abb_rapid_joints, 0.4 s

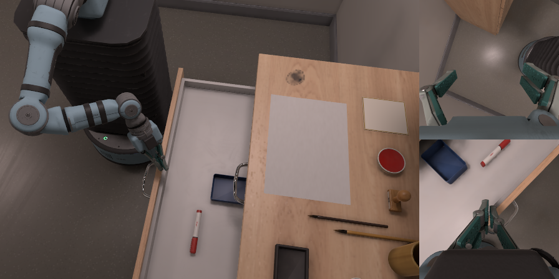R joints -23 74 122 33 -74 85, 330 -479 108, 37 -37 -85, -72 -70 -1, 1. L joints 56 7 67 18 -115 118, 545 219 194, 15 -20 -97, -90 -43 -5, 120. Torso joints 262. Camera 520 -839 1108, -5 42 -90, 99 14 1
T_ROB_R: MoveAbsJ [-22.8,73.9,122.2,32.6,-73.6,85.0], vmax, fine, tool0;
T_ROB_R: g_MoveTo 1.3;
T_ROB_L: MoveAbsJ [56.1,7.4,67.2,18.1,-114.8,117.8], vmax, fine, tool0;
T_ROB_L: g_MoveTo 120.0;
Set_torso [262.2];

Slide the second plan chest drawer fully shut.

T_ROB_R: MoveAbsJ [-28.7,75.5,131.4,29.7,-86.9,108.4], vmax, fine, tool0;
T_ROB_R: g_MoveTo 0.0;
T_ROB_L: MoveAbsJ [56.1,7.4,67.3,18.0,-114.8,117.9], vmax, fine, tool0;
